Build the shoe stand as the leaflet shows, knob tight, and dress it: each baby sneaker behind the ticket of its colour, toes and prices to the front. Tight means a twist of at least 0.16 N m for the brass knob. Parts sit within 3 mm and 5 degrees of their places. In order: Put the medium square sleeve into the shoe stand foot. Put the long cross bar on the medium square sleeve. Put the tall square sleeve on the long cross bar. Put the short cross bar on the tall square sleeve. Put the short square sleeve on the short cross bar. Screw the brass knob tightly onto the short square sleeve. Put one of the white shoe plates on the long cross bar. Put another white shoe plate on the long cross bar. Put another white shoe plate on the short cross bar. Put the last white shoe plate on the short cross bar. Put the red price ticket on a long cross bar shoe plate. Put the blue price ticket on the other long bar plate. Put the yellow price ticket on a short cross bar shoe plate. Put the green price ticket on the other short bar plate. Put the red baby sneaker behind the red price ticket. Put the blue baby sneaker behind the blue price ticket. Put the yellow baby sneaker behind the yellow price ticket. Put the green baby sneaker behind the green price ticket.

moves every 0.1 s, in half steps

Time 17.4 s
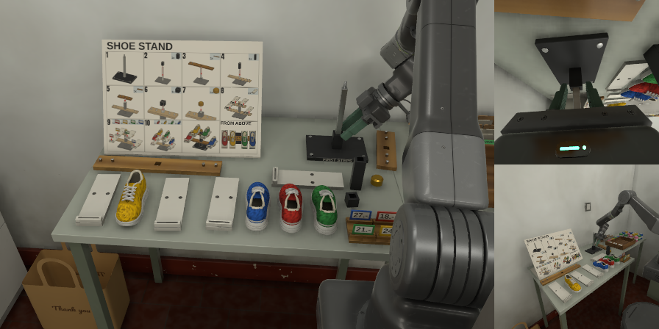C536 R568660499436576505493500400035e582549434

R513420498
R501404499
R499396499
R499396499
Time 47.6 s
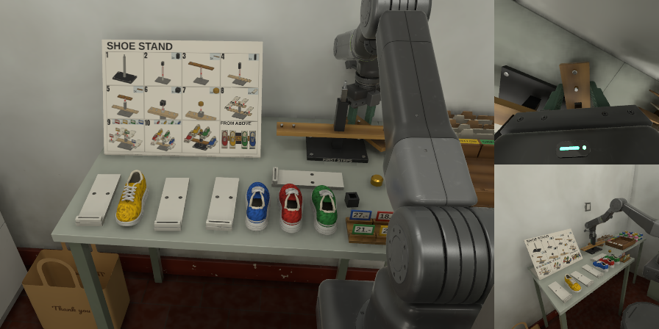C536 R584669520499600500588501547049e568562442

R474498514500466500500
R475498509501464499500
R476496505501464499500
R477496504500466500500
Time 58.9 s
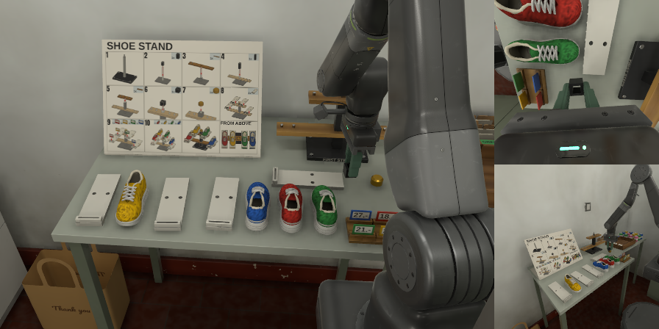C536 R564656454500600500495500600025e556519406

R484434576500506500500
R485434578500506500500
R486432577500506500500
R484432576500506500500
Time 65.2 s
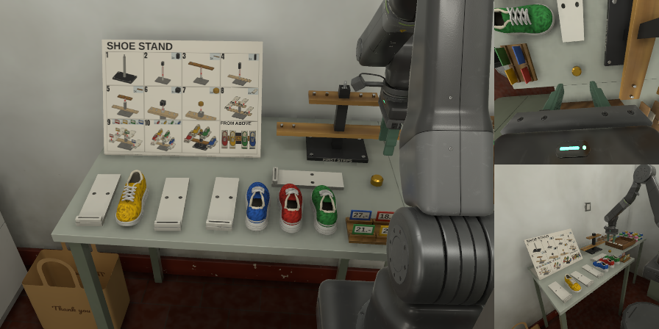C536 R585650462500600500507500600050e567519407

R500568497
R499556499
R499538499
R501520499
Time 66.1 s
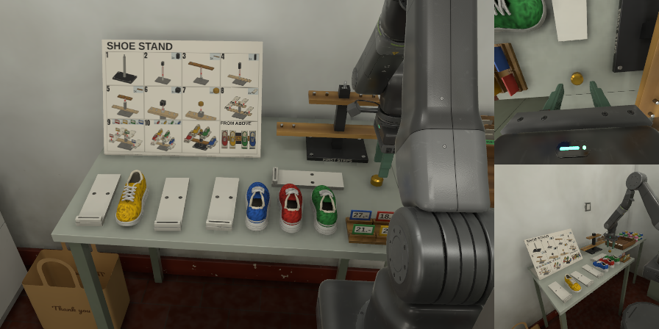C536 R585663462500600500507500600050e568526416

R500514500500498500496
R499530499
R499540499
R499542499
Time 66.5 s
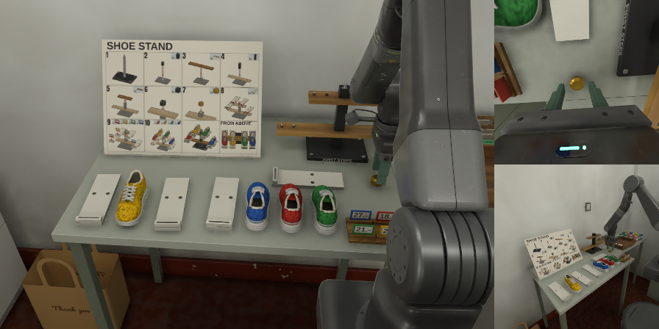C536 R585670462500600500506500600046e568530420

R500532500
R501520499
R500510497
hold
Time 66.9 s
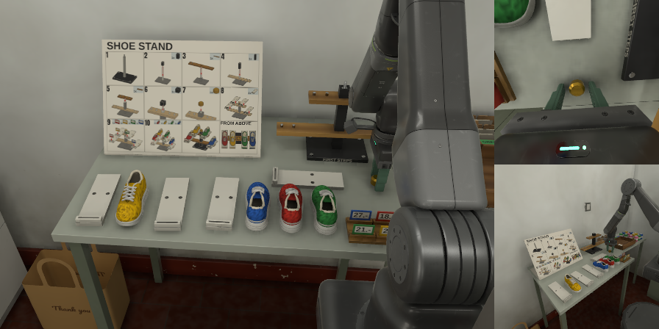C536 R584675462500600500506500600046e568534423

hold
R501498499501500499472
hold
R499498499500500500500
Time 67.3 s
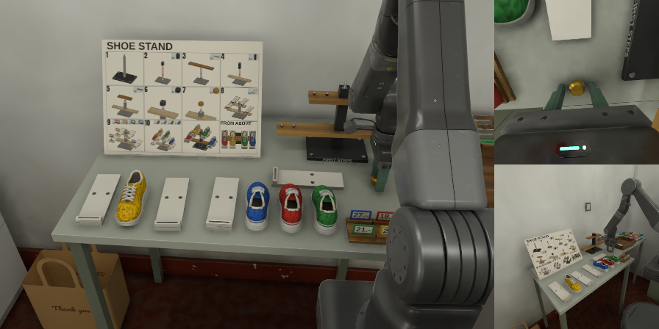C536 R585675462500600500506500600046e567534423

hold
hold
hold
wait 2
R501484499
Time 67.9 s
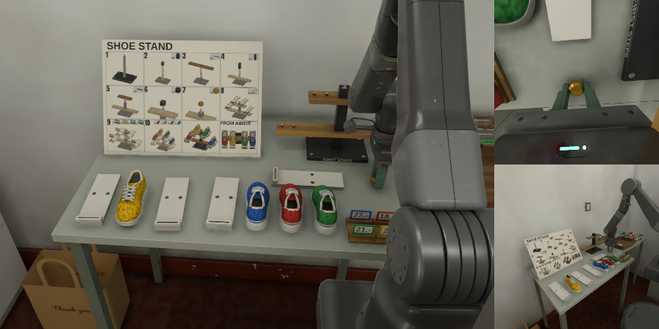C536 R584675462500600500506500600028e567534423

R500464500
R499438501
R495416506
R491406516
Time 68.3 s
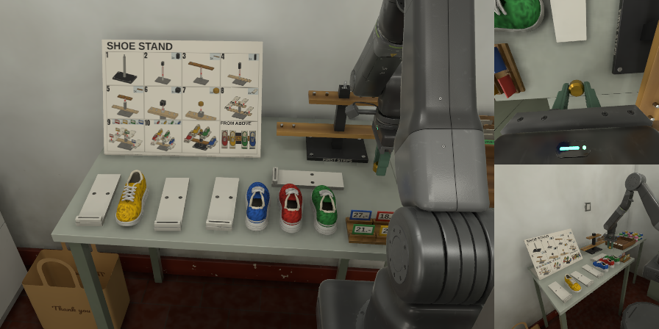C536 R584665463500600500506500600028e567526415

R485406527
R479412538
R473416546
R471422555
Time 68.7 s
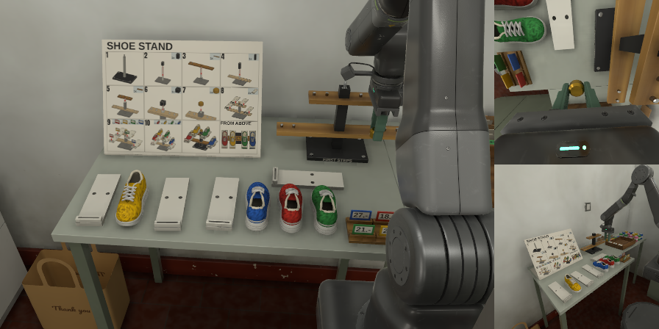C536 R580643472500600500506500600028e565519407

R468428561
R466432564
R467432565500502500500
R467434565
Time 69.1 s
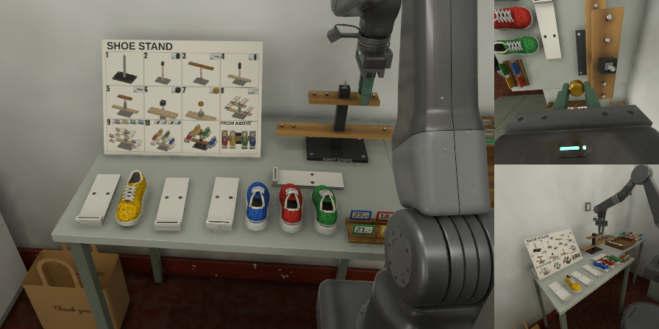C536 R572627486501600500507500600028e561520408

R467438562
R472462553
R476490543501500501500
R485510525
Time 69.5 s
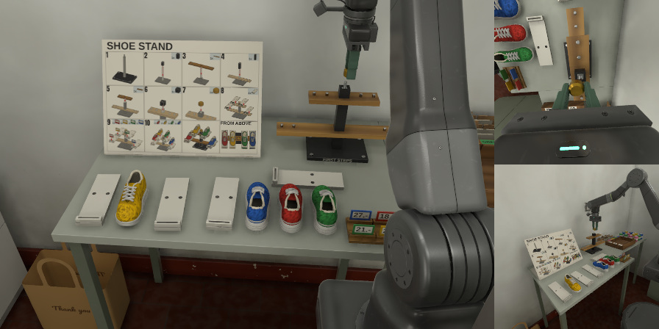C536 R566619498500600500507500600028e559524413

R496516507
R501510499
hold
hold
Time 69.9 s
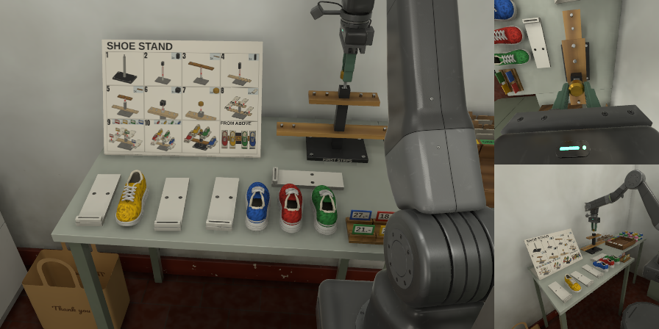C536 R565622499500600500507500600028e558525414

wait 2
R501504499
R503510497
R501512496
R500510497
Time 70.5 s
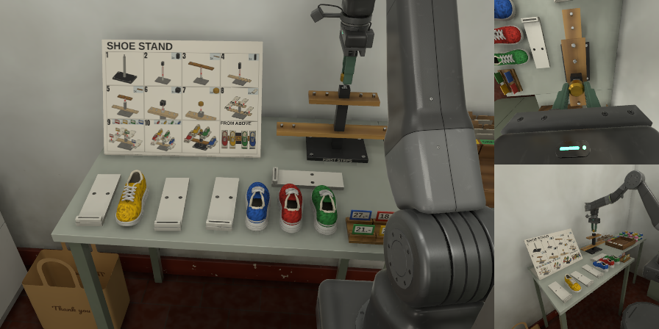C536 R565623499500600500507500600028e558526415

R500512497
R500510497
hold
hold
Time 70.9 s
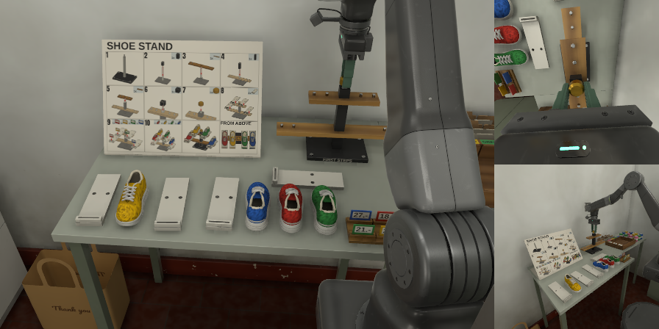C536 R565625500500600500507500600028e558527416

hold
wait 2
R501500496500528500500
R501500496500558500500
R501500496500578500500
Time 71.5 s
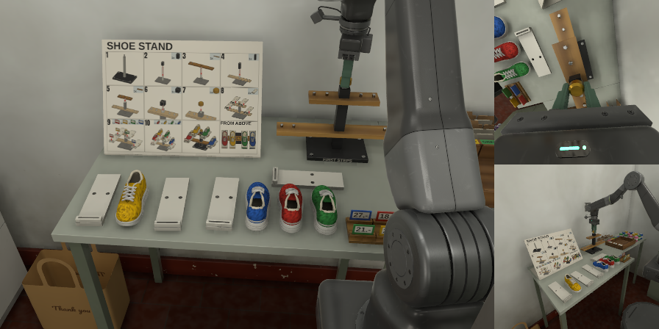C536 R565625499500600500535500594028e558527416

R501500496500592500500
R501500496500600500500
R501500496500600500500
R501500496501600501500
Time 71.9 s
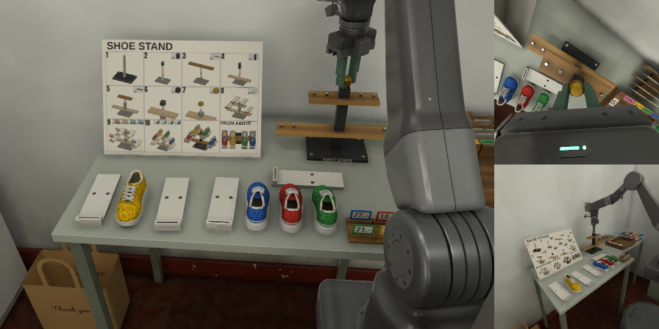C536 R565626499501600500589499546028e558527416

R501500496501600501500
R503500497499600501500
R503500497499600501500
R503500497500602500500
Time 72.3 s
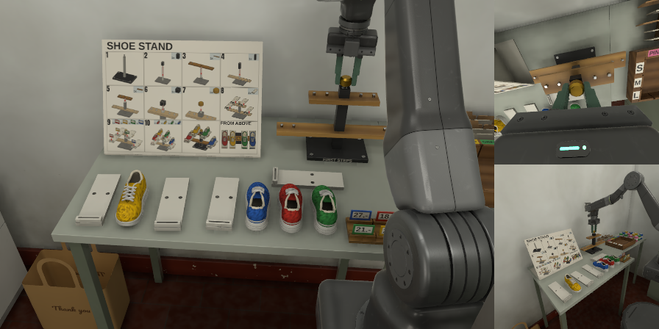C536 R565626499501600500596499472028e558527416

R503500497501602501500
R503500497501600501500
R503498497500600500500
R503498497500600503500
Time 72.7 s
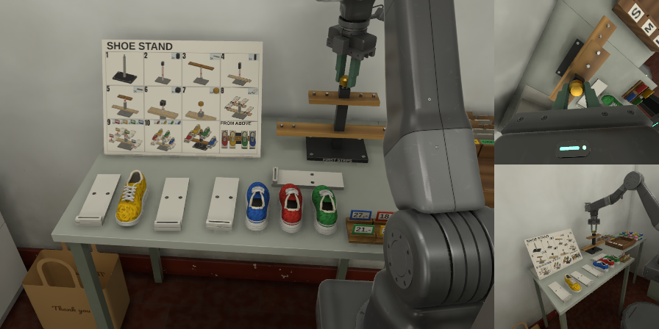C536 R565626499501600500551500414028e558527416

R503498497501600501500
R503498497500600500500
R504498496500600500500
R504498496500602500500
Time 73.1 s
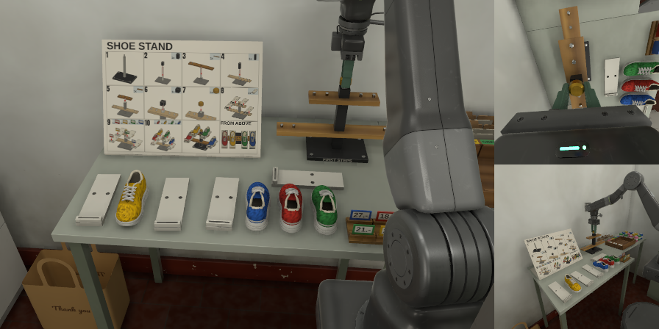C536 R565626500500600500478500402028e558527416

R504498496500602500500
R504498496500600500500
R504498496500598500500
R503498494500586500500
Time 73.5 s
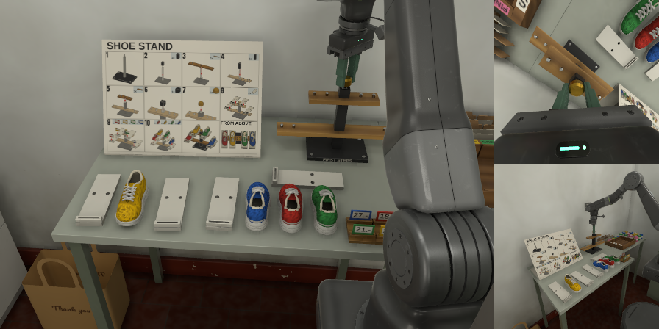C536 R565626500500600500418500443028e558527416

R503498494500568500500
R503498494500540500500
hold
hold
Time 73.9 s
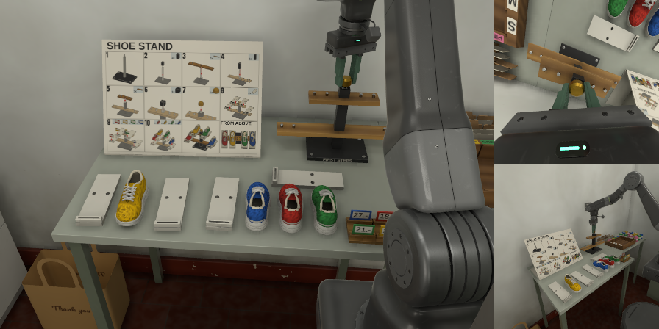C536 R565626500500600500407500464028e558527416

R501498499
hold
hold
hold
R500498497500500500510
R500498497500500500509
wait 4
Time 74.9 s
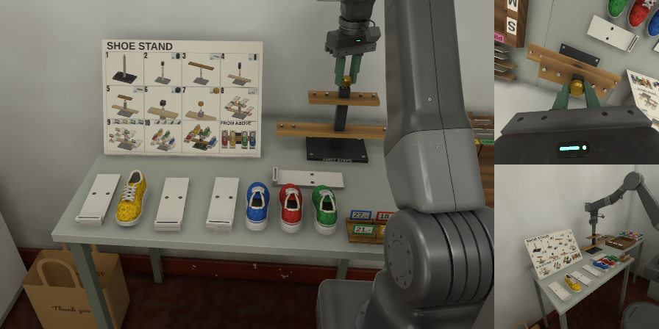C536 R565626500500600500407500464028e558527416

hold
hold
R501498499500498500500
R503498497500476500500
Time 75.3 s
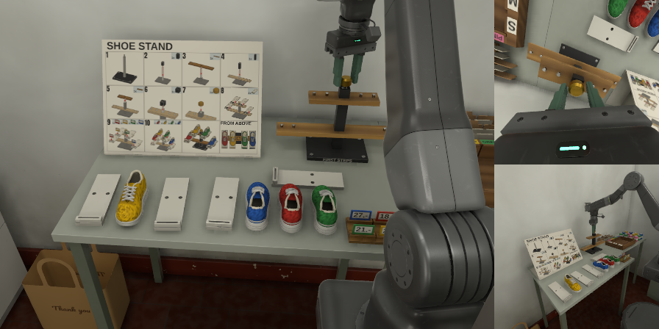C536 R565626500500600500408500461037e558527416

R503500497500448500500
R501500496500422500500
R501498496500404500500
R501498499500398500500
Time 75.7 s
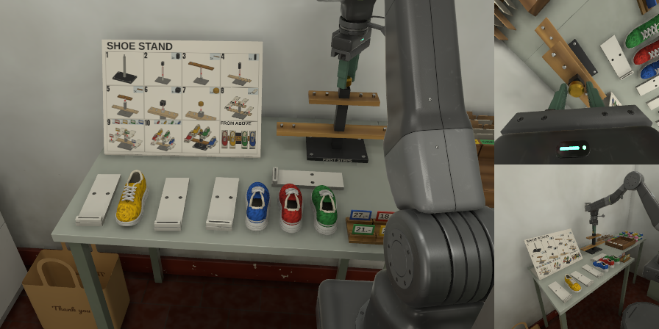C536 R565626499501600500448500415037e558527416

R501498499500396500500
R500498497500394500500
R500498497501394501500
R500498497500394500500
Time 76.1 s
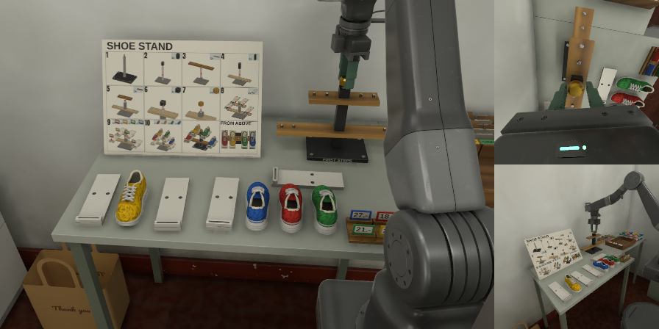C536 R565626499500600500525500403037e558527416

R501498499500394500500
R500500500500394500500
R501500499500394500500
R500498497500394500500
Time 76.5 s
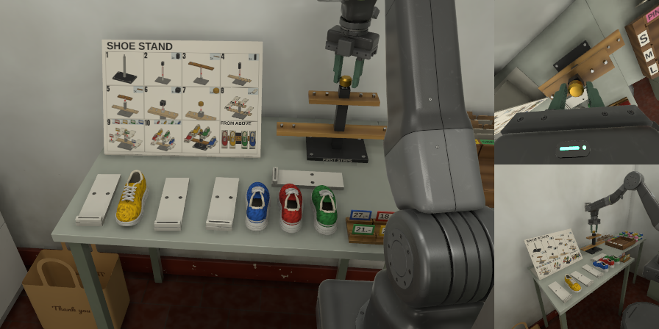C536 R566626499500600500588500452037e558527416

R500498497500396500500
R500498497501396499500
R501498499501394499500
R501498499500394500500
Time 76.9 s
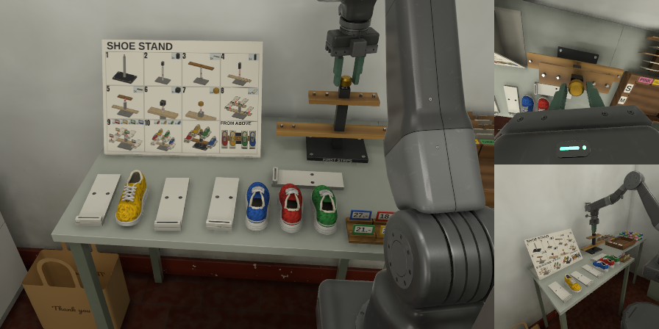C536 R566626499500600500596500529037e558526416

R501500499500394500500
R500500497500394500500
R500498497500394500500
R500498497500394500500
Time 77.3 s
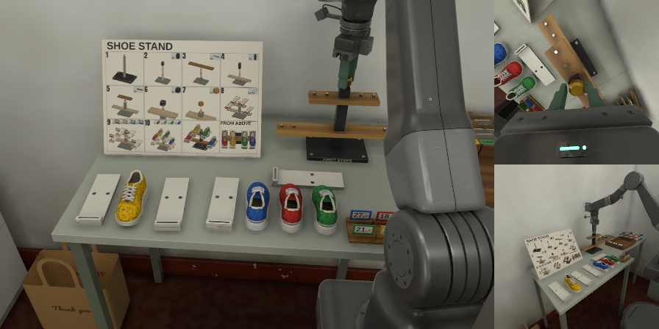C536 R565626499500600500545500589037e558527416

R501498499501394499500
R501498499501394499500
R500498497500396500500
R500498497500396500500
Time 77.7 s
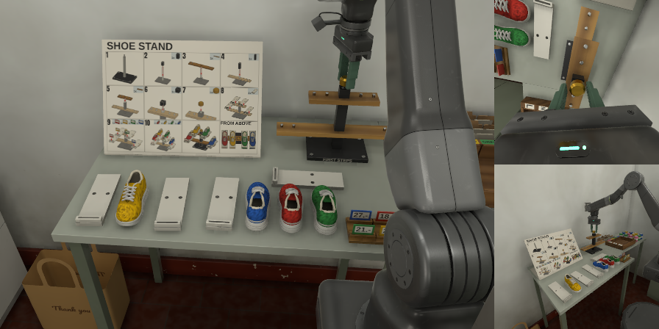C536 R566626499500600500467500594037e558527416

R501498499500394500500
R500498497500394500500
R499498499500396500500
R500498500501406499500
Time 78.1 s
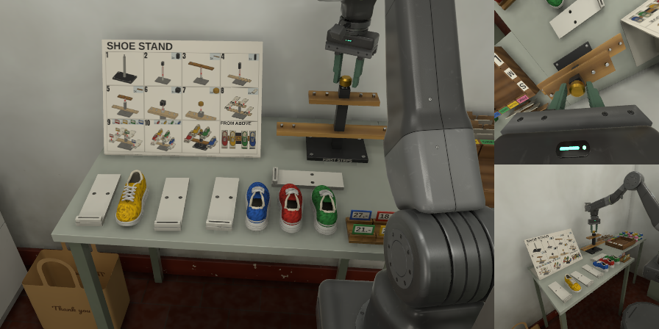C536 R565626499500600499410500543037e558527416

R501500499501424499500
R500498497500454500500
R500498497500482500500
hold
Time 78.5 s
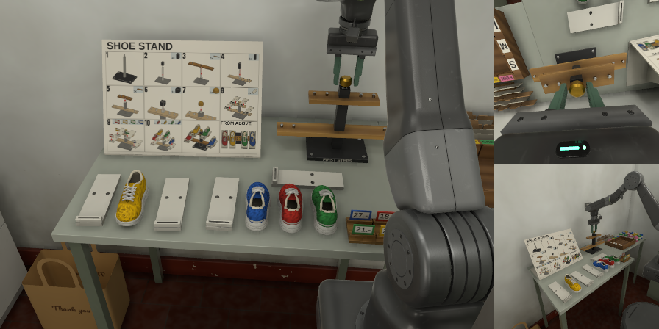C536 R565626499501600500401501515037e558527416

R501498499500500500482
hold
hold
hold
hold
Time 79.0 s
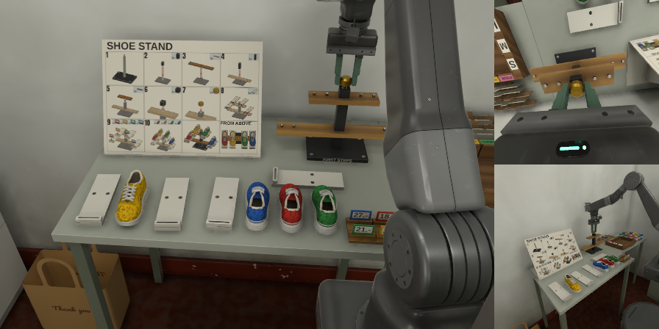C536 R565626499501600500401501515029e558527416

hold
R503498497500502500500
R503498497500524500500
R503498497500552500500
R503498497500578500500
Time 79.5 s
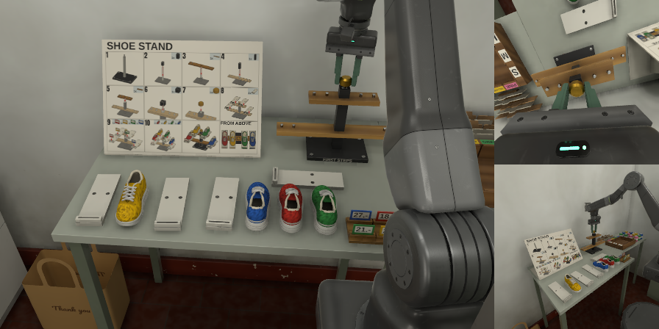C536 R565626499500600500406501533029e558527416

R503498497500598500500
R503498497501606501500
R503498497501606501500
R503498497500608500500
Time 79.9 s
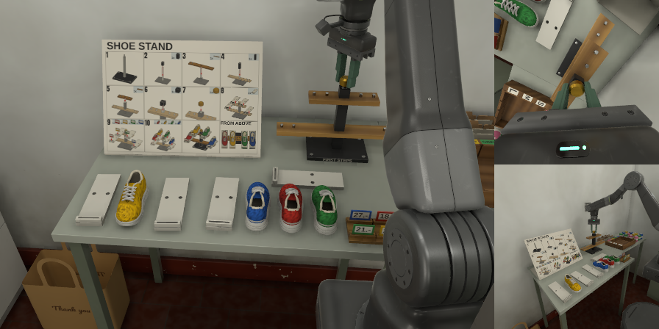C536 R565626499500600500455500589029e558527416

R503498497500608500500
R503498497500608500500
R504498496500608500500
R504498496501606501500
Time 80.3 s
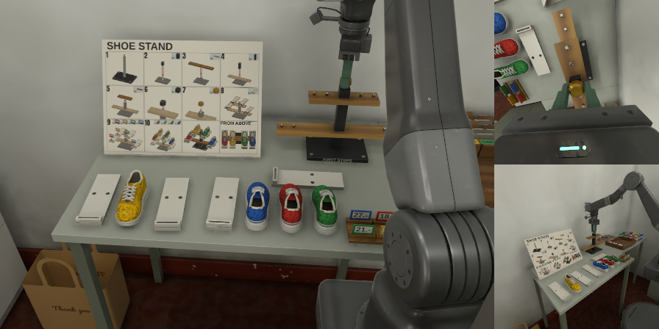C536 R565626500500600500533500594029e558527416

R504498496501606501500
R504498496500608500500
R503498494500608500500
R503498494500608500500
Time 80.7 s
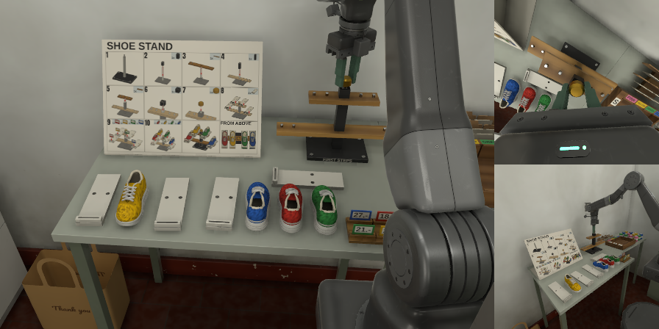C536 R565626500500600501591500542029e558526416

R503498494499608501500
R503498494499608501500
R503498494499606501500
R503498494499606501500
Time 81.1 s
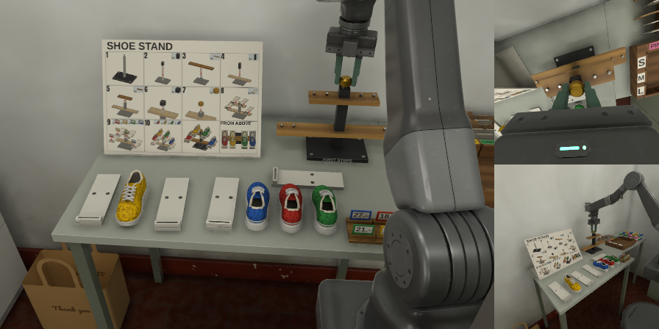C536 R565626500501600501593500463029e558527416

R503498494499608501500
R501498496499608501500
R501498496500608503500
R501498496501608501500
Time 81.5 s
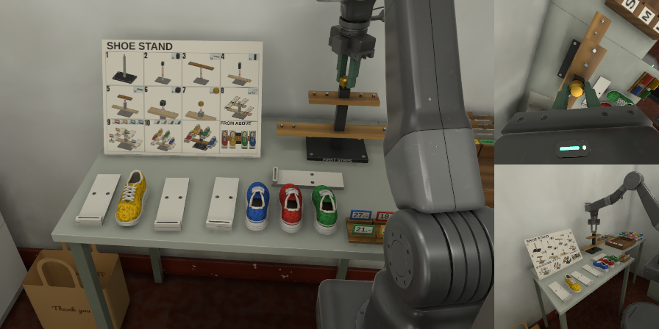C536 R565626500500600500538500407029e558527416

R501498496500608500500
R501498496500606500500
R501496496500606500500
R501496496500608500500
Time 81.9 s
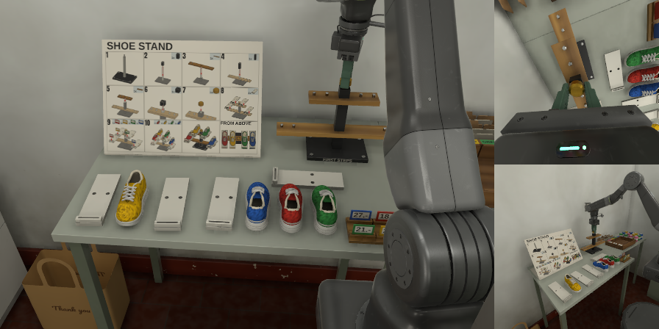C536 R565626499501600500469500405029e558527416

R501496496501606501500
R501496496501594501500
R501496496500578500500
R501496496500550500500
